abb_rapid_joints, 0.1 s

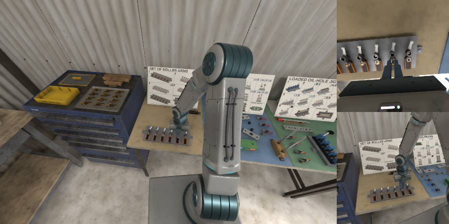R joints 9 33 19 130 -29 21 46, 434 50 55, 0 0 -100, -21 -98 0, 7. Torso joints 550. Base. Head -4 48. Camera 2 144 756, 67 -5 -74, -7 -100 0
MoveAbsJ [8.6,33.3,18.5,129.8,-29.1,20.9,46.4], vmax, fine, tool0;
g_MoveTo 7.3;
Set_torso [549.6];
Set_base [0.0,0.0,0.0];
Set_head [-4.1,48.0];

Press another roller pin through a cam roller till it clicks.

MoveAbsJ [8.2,33.5,18.2,130.0,-29.2,20.5,46.7], vmax, fine, tool0;
g_MoveTo 6.7;
